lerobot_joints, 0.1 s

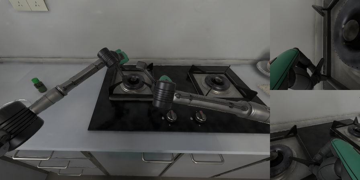R joints 75 41 -80 122 17 -95 130, 543 -84 65, 45 30 -84, 68 -72 11, 0, tips 16 41 123, 16 54 126, 6 45 63, -10 43 56, -22 41 51. L joints 69 22 -57 77 19 -53 -6, 734 96 60, 54 39 -75, -68 72 -12, 0, tips 15 -40 124, 17 -53 126, 7 -45 63, -11 -43 56, -22 -42 51. Torso joints 193. Base. Head 0 35. Camera 171 0 432, 70 0 -71, 0 -100 0
{"right_j1.pos": 75.2, "right_j2.pos": 41.4, "right_j3.pos": -80.3, "right_j4.pos": 122.3, "right_j5.pos": 16.6, "right_j6.pos": -94.5, "right_j7.pos": 130.4, "right_grip.pos": 0, "right_thumb_x.pos": 15.6, "right_thumb_y.pos": 40.8, "right_thumb_z.pos": 123.5, "right_index_x.pos": 16.2, "right_index_y.pos": 54.1, "right_index_z.pos": 125.6, "right_middle_x.pos": 6.4, "right_middle_y.pos": 44.7, "right_middle_z.pos": 63.4, "right_ring_x.pos": -10.0, "right_ring_y.pos": 43.0, "right_ring_z.pos": 55.7, "right_little_x.pos": -21.8, "right_little_y.pos": 41.5, "right_little_z.pos": 51.2, "left_j1.pos": 68.9, "left_j2.pos": 22.3, "left_j3.pos": -57.2, "left_j4.pos": 77.1, "left_j5.pos": 19.3, "left_j6.pos": -53.4, "left_j7.pos": -5.8, "left_grip.pos": 0, "left_thumb_x.pos": 15.1, "left_thumb_y.pos": -39.7, "left_thumb_z.pos": 123.6, "left_index_x.pos": 16.6, "left_index_y.pos": -52.8, "left_index_z.pos": 125.7, "left_middle_x.pos": 6.6, "left_middle_y.pos": -44.8, "left_middle_z.pos": 62.8, "left_ring_x.pos": -10.5, "left_ring_y.pos": -42.5, "left_ring_z.pos": 55.9, "left_little_x.pos": -22.1, "left_little_y.pos": -41.9, "left_little_z.pos": 51.1, "t1.pos": 192.8, "forward.pos": 0.0, "left.pos": 0.0, "turn_left.pos": 0.0, "pan.pos": 0.0, "tilt.pos": 34.6}

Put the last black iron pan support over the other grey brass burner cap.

{"right_j1.pos": 74.8, "right_j2.pos": 41.4, "right_j3.pos": -82.0, "right_j4.pos": 121.6, "right_j5.pos": 15.5, "right_j6.pos": -93.4, "right_j7.pos": 131.7, "right_grip.pos": 0, "right_thumb_x.pos": 21.2, "right_thumb_y.pos": 77.1, "right_thumb_z.pos": 102.3, "right_index_x.pos": 26.2, "right_index_y.pos": 13.4, "right_index_z.pos": 97.7, "right_middle_x.pos": 6.4, "right_middle_y.pos": 44.7, "right_middle_z.pos": 63.2, "right_ring_x.pos": -10.1, "right_ring_y.pos": 43.2, "right_ring_z.pos": 55.3, "right_little_x.pos": -21.2, "right_little_y.pos": 40.6, "right_little_z.pos": 52.0, "left_j1.pos": 67.8, "left_j2.pos": 22.2, "left_j3.pos": -57.5, "left_j4.pos": 76.6, "left_j5.pos": 18.1, "left_j6.pos": -52.1, "left_j7.pos": -5.0, "left_grip.pos": 1, "left_thumb_x.pos": 21.3, "left_thumb_y.pos": -77.1, "left_thumb_z.pos": 100.9, "left_index_x.pos": 25.6, "left_index_y.pos": -12.2, "left_index_z.pos": 98.0, "left_middle_x.pos": 6.6, "left_middle_y.pos": -44.8, "left_middle_z.pos": 62.8, "left_ring_x.pos": -10.8, "left_ring_y.pos": -42.8, "left_ring_z.pos": 55.7, "left_little_x.pos": -21.4, "left_little_y.pos": -41.1, "left_little_z.pos": 51.7, "t1.pos": 193.8, "forward.pos": 0.0, "left.pos": -0.1, "turn_left.pos": 0.0, "pan.pos": 0.0, "tilt.pos": 34.6}
